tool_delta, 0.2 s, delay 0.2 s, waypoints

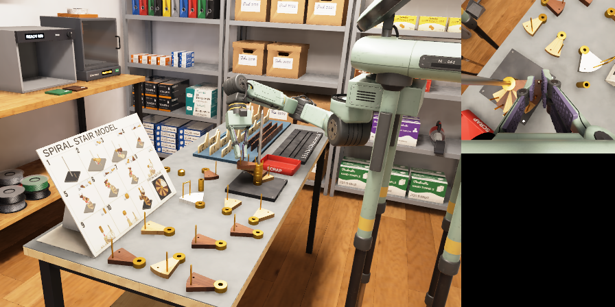R 56 471 1313, 11 86 -49, -98 1 -21, 12. Base. Camera 604, 1 34 94, 100 -4 0

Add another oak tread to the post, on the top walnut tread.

R496505463496500507506 B500500500
